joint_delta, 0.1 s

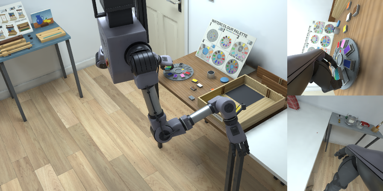R joints 1 13 107 -11 -97 96, 439 -401 129, 25 23 -94, -2 -97 -24, 96, tips 15 -12 123, 26 105 124, 5 106 125, -16 106 122, -40 102 103. L joints -26 26 99 -20 -29 13, 374 475 47, 21 51 -83, -97 21 -11, 19, tips 14 -21 124, 22 -67 126, 5 -44 65, -12 -42 58, -28 -40 52. Torso joints 634. Base. Camera -222 -1359 1307, 17 77 -61, 96 -28 -8

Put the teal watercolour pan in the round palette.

R501500500500500500500t500500500i500500500m500500500r500500500l500500500 L509495478469500527485t502494499i500506499m500500500r500500501l500500500
